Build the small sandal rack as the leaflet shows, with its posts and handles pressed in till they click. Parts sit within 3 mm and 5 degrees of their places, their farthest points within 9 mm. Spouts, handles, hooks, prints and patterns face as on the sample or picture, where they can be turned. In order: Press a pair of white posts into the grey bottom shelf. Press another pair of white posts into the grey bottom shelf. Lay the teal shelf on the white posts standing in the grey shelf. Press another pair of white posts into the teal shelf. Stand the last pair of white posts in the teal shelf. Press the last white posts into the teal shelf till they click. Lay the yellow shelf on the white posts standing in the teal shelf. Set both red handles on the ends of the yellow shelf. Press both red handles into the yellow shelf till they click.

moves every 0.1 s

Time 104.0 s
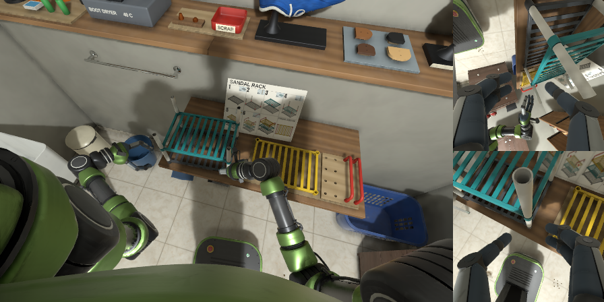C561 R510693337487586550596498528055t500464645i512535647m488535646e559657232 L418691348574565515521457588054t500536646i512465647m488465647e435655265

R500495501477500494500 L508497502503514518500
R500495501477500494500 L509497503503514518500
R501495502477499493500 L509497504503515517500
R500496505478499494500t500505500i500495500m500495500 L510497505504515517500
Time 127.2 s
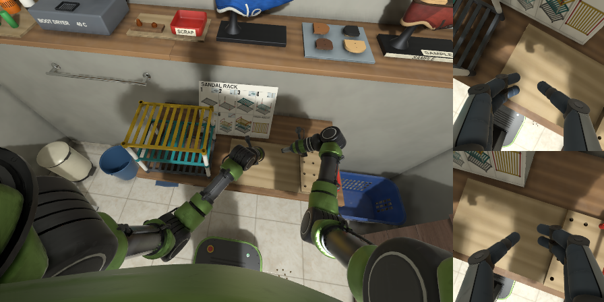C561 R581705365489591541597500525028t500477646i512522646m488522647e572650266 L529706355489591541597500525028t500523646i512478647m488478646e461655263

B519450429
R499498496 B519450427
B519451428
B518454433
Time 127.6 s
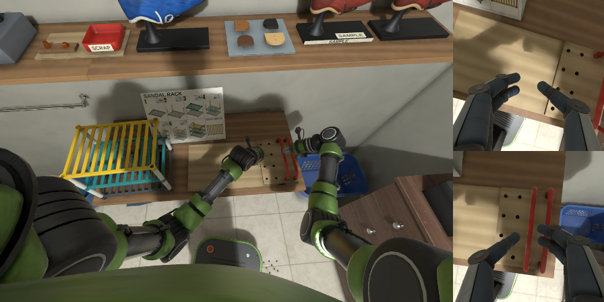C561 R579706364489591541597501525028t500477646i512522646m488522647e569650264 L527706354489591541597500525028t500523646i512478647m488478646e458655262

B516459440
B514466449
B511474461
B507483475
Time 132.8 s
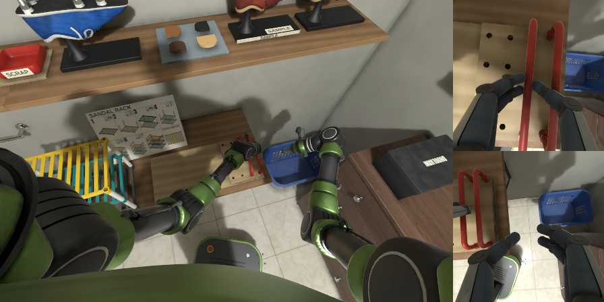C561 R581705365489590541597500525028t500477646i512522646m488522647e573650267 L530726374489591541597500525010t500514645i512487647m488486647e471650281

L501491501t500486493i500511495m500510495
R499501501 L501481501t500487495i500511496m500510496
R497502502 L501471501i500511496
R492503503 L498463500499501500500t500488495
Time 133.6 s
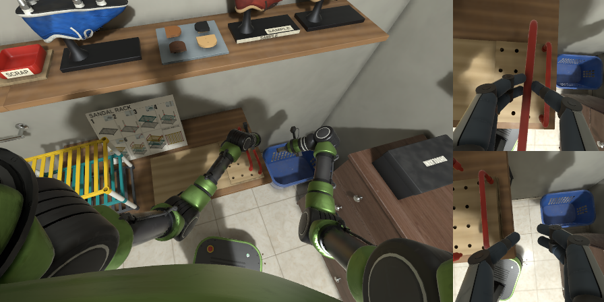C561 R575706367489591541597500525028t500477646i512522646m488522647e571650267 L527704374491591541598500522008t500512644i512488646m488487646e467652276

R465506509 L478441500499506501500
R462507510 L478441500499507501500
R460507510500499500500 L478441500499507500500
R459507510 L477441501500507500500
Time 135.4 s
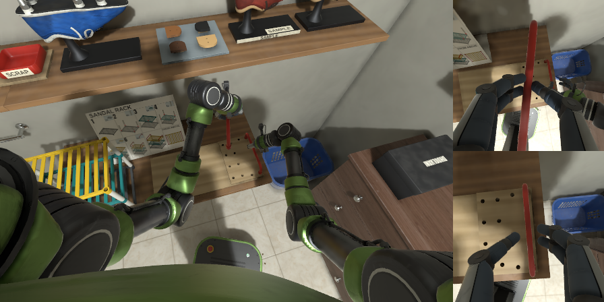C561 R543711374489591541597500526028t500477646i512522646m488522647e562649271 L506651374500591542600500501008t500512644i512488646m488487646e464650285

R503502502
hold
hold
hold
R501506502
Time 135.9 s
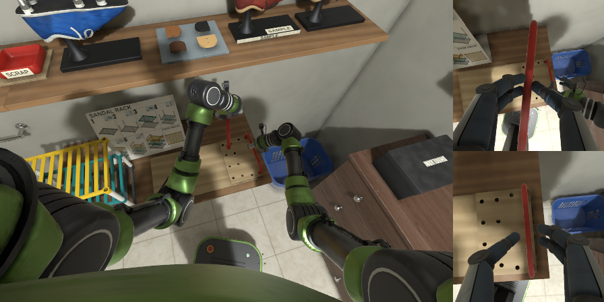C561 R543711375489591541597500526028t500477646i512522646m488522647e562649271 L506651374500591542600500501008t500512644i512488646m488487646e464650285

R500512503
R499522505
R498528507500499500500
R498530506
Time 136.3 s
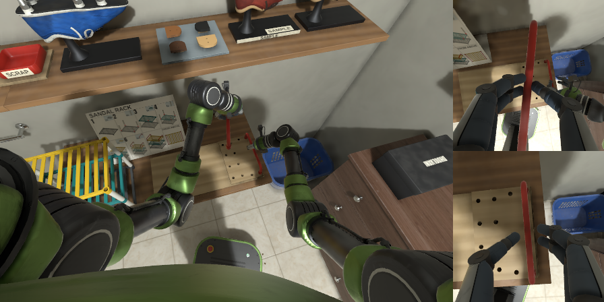C561 R543717376489591541597500526028t500477646i512522646m488522647e562648274 L506651374500591542600500501008t500512644i512488646m488487646e464650285

R499527505t500505500i500496500m500495500
R500523502t500506500i500489500m500489500
R500518501
R501511501t500506500i500495500m500494500
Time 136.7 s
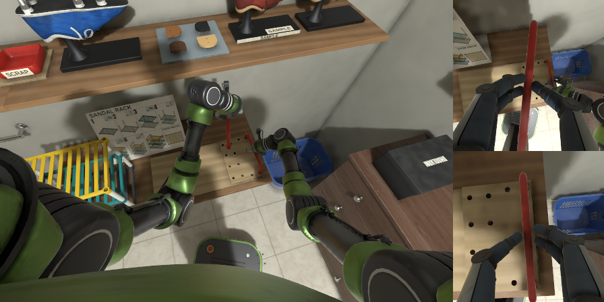C561 R542725377489591541596500526015t500482646i512515647m488515647e562646278 L506651374500591542600500501008t500512644i512488646m488487646e464650285

R501506500t500502499m500498499
Rt500507498i500497499m500496498
Rt500511495i500492497m500491496
Rt500515493i500489495m500488495
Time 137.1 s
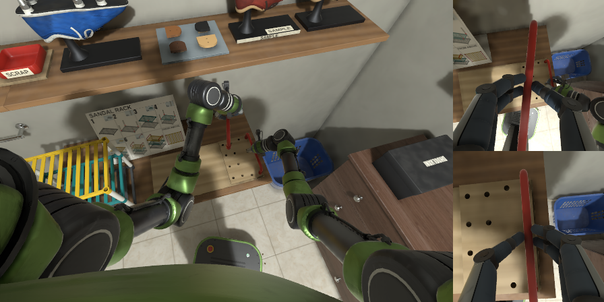C561 R542726377489591541596500526009t500486645i512512646m488512646e562646278 L506651374500591542600500501008t500512644i512488646m488487646e464650285

Rt500513494
R501496501i500490496
R501490501m500488495
R501479501t500512495
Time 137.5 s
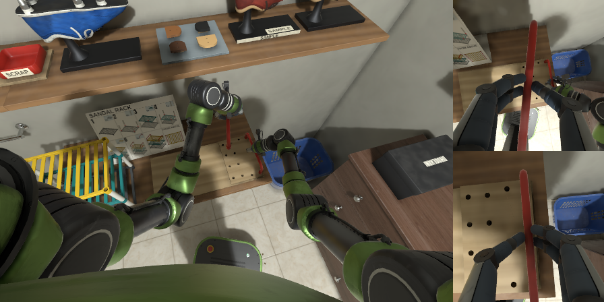C561 R542725377489590541596500526008t500487644i512512646m488512646e562646278 L506651374500591542600500501008t500512644i512488646m488487646e464650285

R502470500
R506461501500502500500
R512456502500504500500
R519451504499507500500
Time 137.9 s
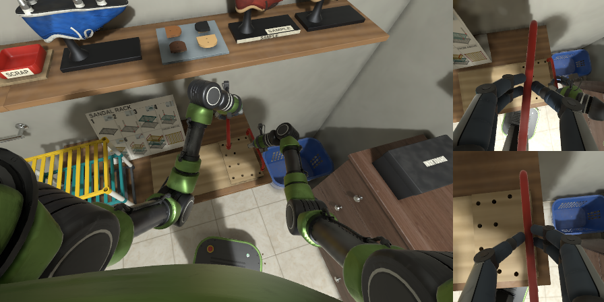C561 R543713377490591541597500525008t500487644i512512646m488512646e562648274 L506651374500591542600500501008t500512644i512488646m488487646e464650285

R526446505499509500500
R529443506500510500500
R531443506500511500500
R532443506500511500500
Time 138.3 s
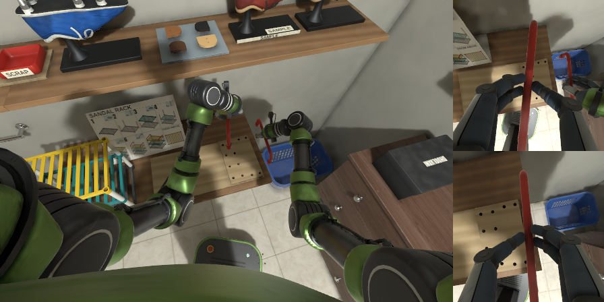C561 R552694379494591542599500514008t500487644i512512646m488512646e564649273 L506651374500591542600500501008t500512644i512488646m488487646e464650285

R532442506500512500500
R532442506500512500500
R532442506500512500500
R532442507500511500500
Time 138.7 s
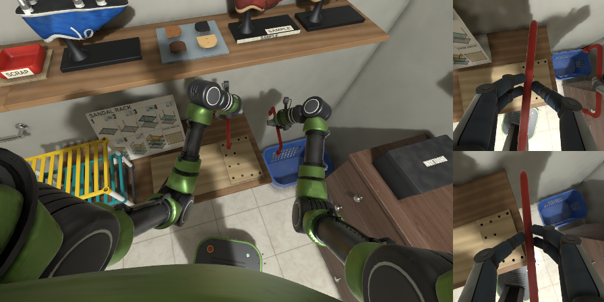C561 R563674381500591542600500500008t500487644i512512646m488512646e567647275 L506651374500591542600500501008t500512644i512488646m488487646e464650285

R531444506499511500500
R528449506500510500500
R524458505500508500500
R518469504500506500500
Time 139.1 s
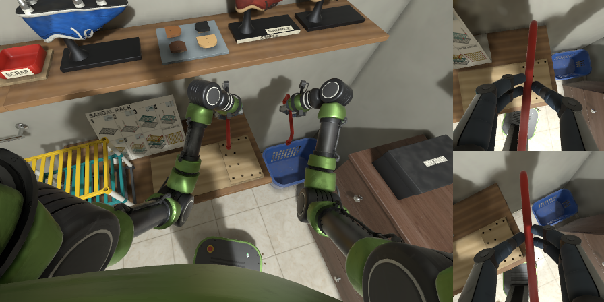C561 R572656382505591542599500488008t500487644i512512646m488512646e571644281 L506651374500591542600500501008t500512644i512488646m488487646e464650285

R512479503500504500500
R507490501
R504496501
hold
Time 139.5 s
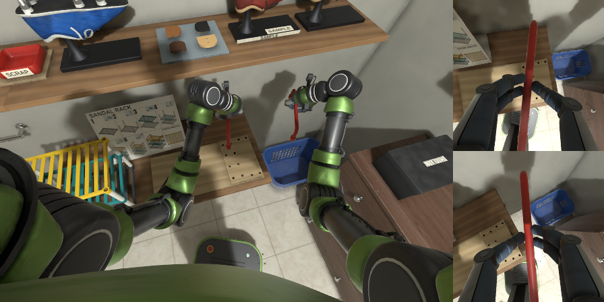C561 R575651383506591542599500485008t500487644i512512646m488512646e572642284 L506651374500591542600500501008t500512644i512488646m488487646e464650285

hold
hold
R501500497 L501498497
R500498493500500499500t500511496i500489496 L500495493
R499495487501500498500 L499491487
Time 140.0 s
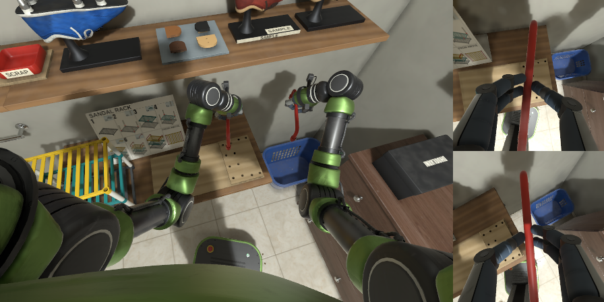C561 R575650381507591542599499485008t500487644i512512646m488512646e572642283 L505650372500591542600500501008t500512644i512488646m488487646e464650285

R497492483502500497500 L499488482
R497493483502500497500 L499488482t500489496i500512495m500511496
R498495486 L500491486
R500497492 L500496492
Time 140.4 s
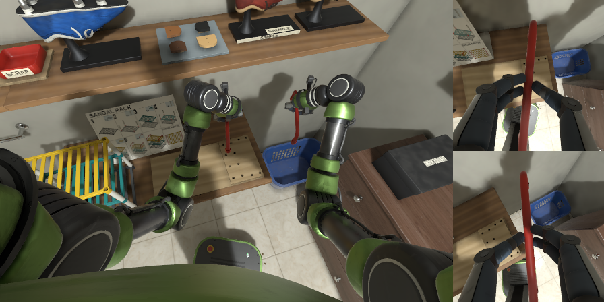C561 R574647376510589544599497485008t500487645i512511646m488512646e570645280 L505646367500591542600500501008t500513645i512488646m488487646e463651283

R501500497500500499500
hold
R501501501
hold
hold
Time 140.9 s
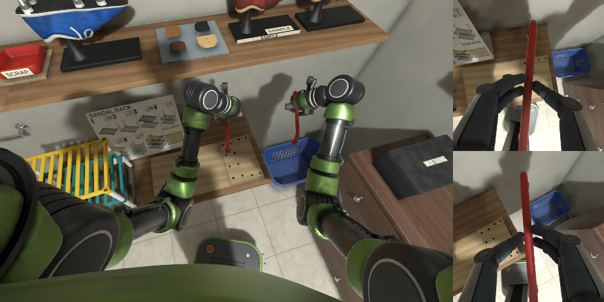C561 R574647375511589544599496485008t500487645i512511646m488512646e570645279 L505646366500591542600500501008t500513645i512488646m488488646e463651282

B499502501
B496507504
B492514509
B489521514
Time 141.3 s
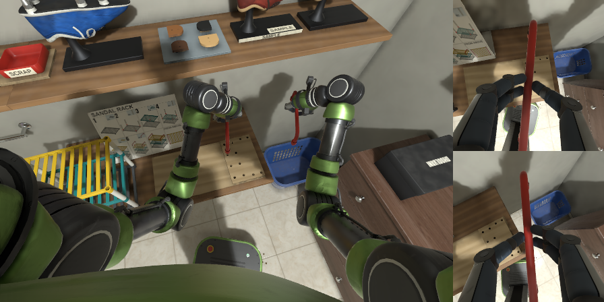C561 R572648375510589543599496485008t500487645i512511646m488512646e567645278 L503646366499591542600500501008t500513645i512488646m488488646e460651281

B485529519
B481537523
B478543527
B475547530
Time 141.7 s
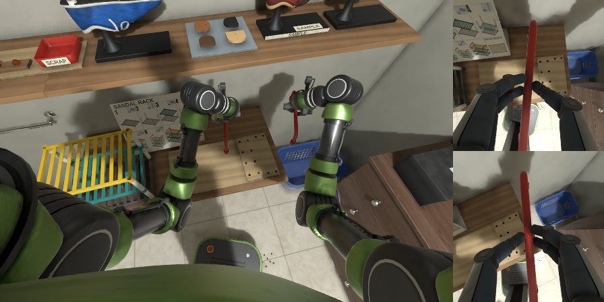C561 R571647374510589544599496485008t500487645i512511646m488512646e566645277 L502646365499591542600500501008t500513645i512488646m488488646e459651280

B471551532
B469554534
B467556536
B466558537
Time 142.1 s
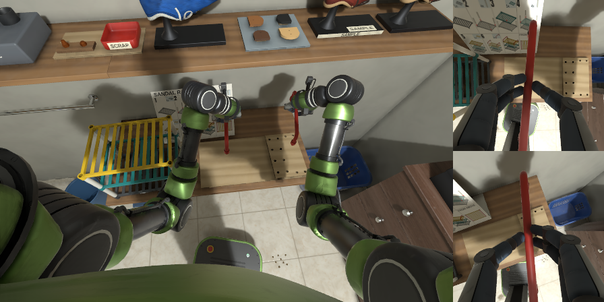C561 R572647374510589544599496485008t500487645i512511646m488512646e567645277 L503646365500591542600500501008t500513645i512488646m488488646e460651280

B464559538
B464560539
B464560538
B466559537
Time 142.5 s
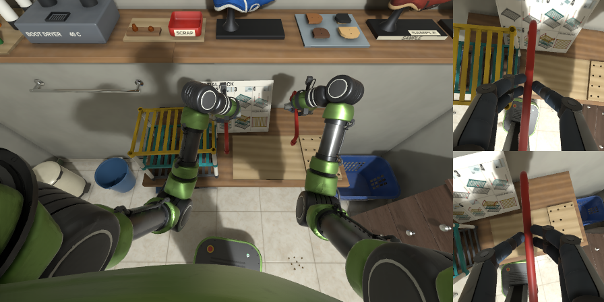C561 R572647374511589544599496485008t500487645i512511646m488512646e568645277 L503646365500591542600500501008t500513645i512488646m488488646e461651281

B467556536
B468553534
B470550531
B474546529
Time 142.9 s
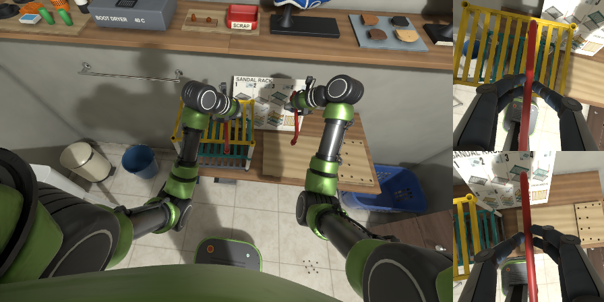C561 R572647375511589544599496485008t500487645i512511646m488512646e568645277 L503646366500591542600500501008t500513645i512488646m488488646e461651281

B477540526
B480534522
B484528518
Ri500489495m500489496 B488522513
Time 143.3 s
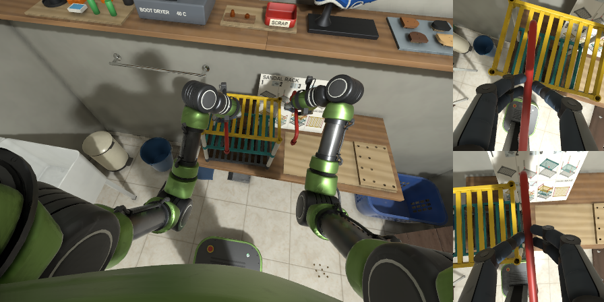C561 R573647375511589544599495485008t500487645i512511646m488512646e569645278 L504646366500591542600500501008t500513645i512488646m488488646e462651281

B492515509
B496507505
hold
hold
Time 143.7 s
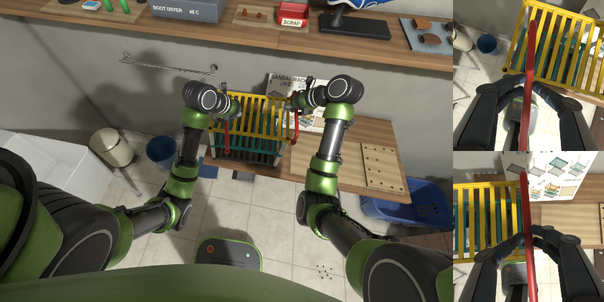C561 R573647375511589544599496485008t500487645i512511646m488511646e569645278 L504646366500591542600500501008t500513645i512488646m488488646e462651281

L502499499
hold
hold
hold
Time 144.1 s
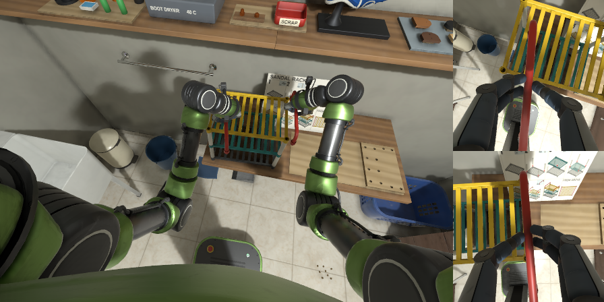C561 R572647375510589544599496485008t500486645i512511645m488511646e567645277 L503646366499591542600500501008t500513645i512488646m488488646e460651281

hold
hold
hold
hold
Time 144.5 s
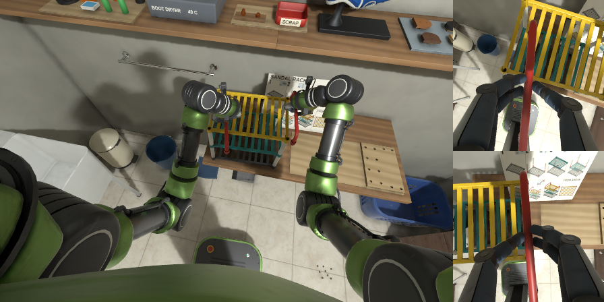C561 R572647375511589544599496485008t500486645i512511645m488511646e568645278 L503646366500591542600500501008t500513645i512488646m488488646e461651281

hold
hold
L498499499
R499499499 L497500502
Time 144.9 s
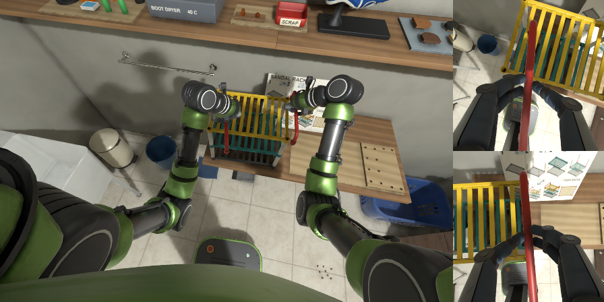C561 R572647375511589544599496485008t500486645i512511645m488511646e568645278 L503646366500591542600500501008t500513645i512488646m488488646e461651281

R500500500 L494501506500501500500
R502502502 L490502514501503500500
R503503503 L484503522501505500500
R504504505501501500500 L477505532502506500500
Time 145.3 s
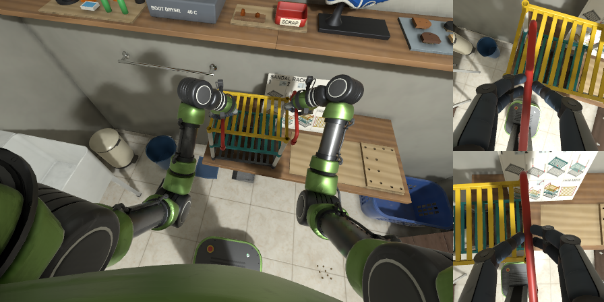C561 R573648376511589544599496485008t500486645i512511645m488511646e568645278 L499647371501591542600500497008t500513645i512488646m488488646e460650283

R504505506 L472506539502507499500
R504506506 L469507544503508499500
R505506506501501500500 L468507545502508499500
R504506505 L471506540502508500500
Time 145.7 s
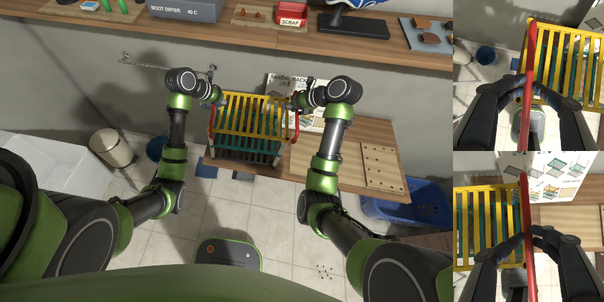C561 R574650378511589544599496483008t500486645i512511645m488511646e568645278 L490649386506590544599499488008t500513645i512488646m488488646e456647291

R504504505 L476504533502507500500
R503503503500501500500 L483503523
L489501515502503500500
L494500508
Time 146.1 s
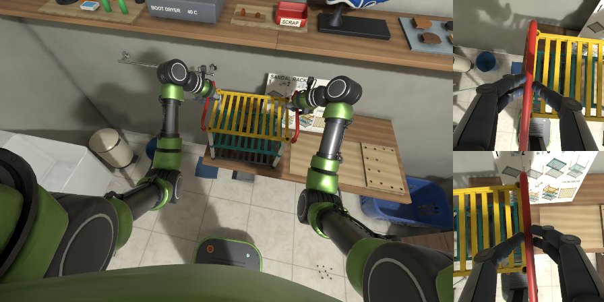C561 R575652379511589544598496483008t500486645i512511645m488511646e569644278 L484651395508589545598499483008t500513645i512488646m488488646e454644297

hold
R500499499
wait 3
L500499498
R499498497 L499498497
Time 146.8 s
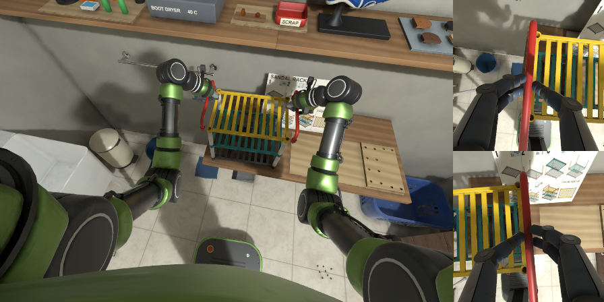C561 R575652380511589544598496482008t500486645i512511645m488511646e569644278 L484651395508589546598500482008t500513645i512488646m488488646e454644298

R498497497 L499497496
hold
L499498498
Lt500488495i500510496m500510496
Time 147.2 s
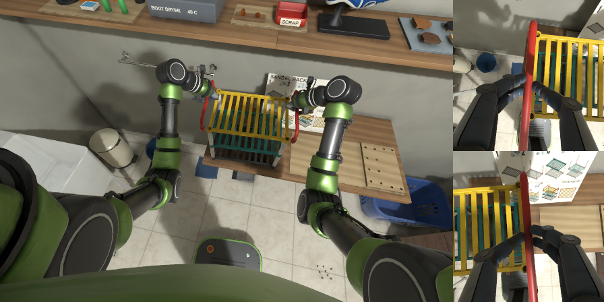C561 R575651379511589544598496482008t500486645i512511645m488511646e568644278 L484650395508589546598500482008t500513645i512488646m488488646e454644298

hold
hold
R499500501 L502500501
R497500505 L505501504
R494501512 L511503510499500500500
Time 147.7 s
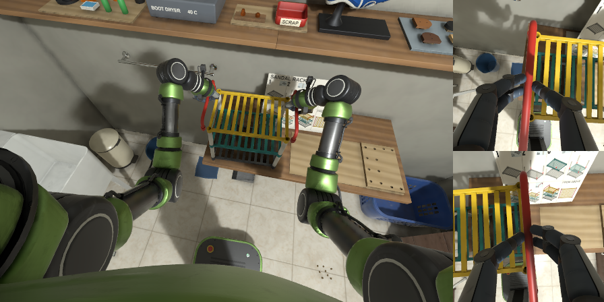C561 R575652380511589544598496482008t500486645i512511645m488511646e568644279 L485651396508589546598500482008t500513645i512488646m488488646e454644298

R492502518 L515505514
R493504517 L514506514
R495506513 L511508511
R497507506 L506508506
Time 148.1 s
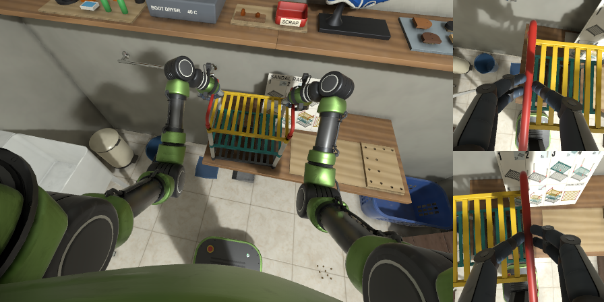C561 R573653386511589544598496482008t500486645i512511645m488511646e568642282 L489653400508589544598500482008t500513645i512488646m488488646e456642301

R498508501 L503508501
R499509498 L501509499
R500510498 L500511498
R500511499 L500511499
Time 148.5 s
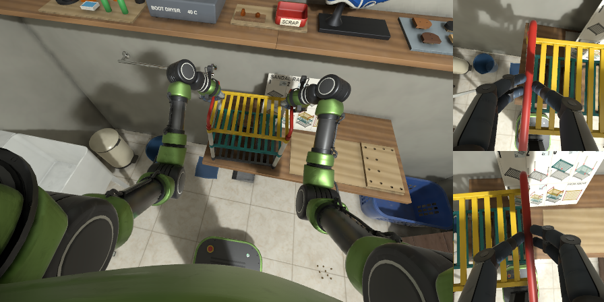C561 R572657386511589544598496482008t500486645i512511645m488511646e567643282 L490657401508589545598500482008t500513645i512488646m488488646e456642301

R500510499 L500510499
R500507499 L500507499
hold
hold
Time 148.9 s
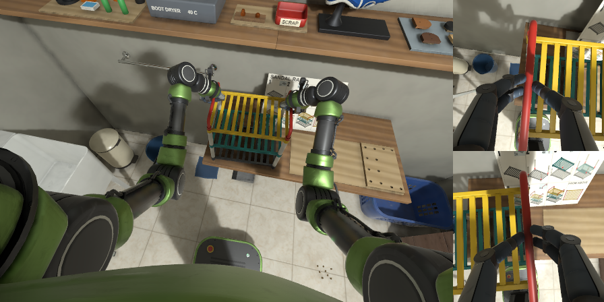C561 R572658387511589545598496482008t500486645i512511645m488511646e567643281 L490658401508589545598499483008t500513645i512488646m488488646e456643301

hold
hold
Rt500506498i500495498m500494498 L499502499t500494497i500505498m500505498
R500501499t500499500i500499500m500500501 L499501499t500501500i500501500m500500501
R500500499t500498500i500501500m500502500 L499500499t500502500i500499500m500498500
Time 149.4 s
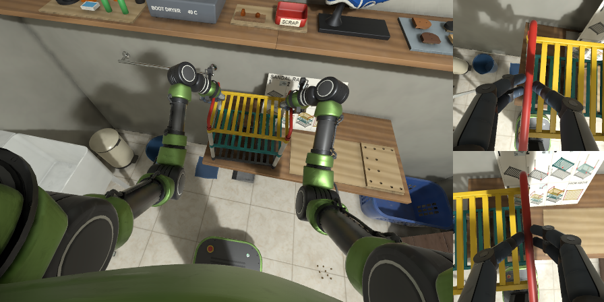C561 R572658387511589545598496482010t500485645i512512646m488512647e567643281 L490658402508589545598499483010t500514645i512488646m488487646e456643301

R500499499t500497500i500503500m500503500 L500499499t500502500i500497500m500497500
R500498500t500497500i500504500m500504499 L500498500500500500500t500503500i500496500m500496500
R500497502502500500500t500492500i500509500m500509500 L500497501502500500500t500508500i500491500m500492500
R501498507506500500500t500490500i500512501m500512500 L501498506506500499500t500512500i500488500m500490500
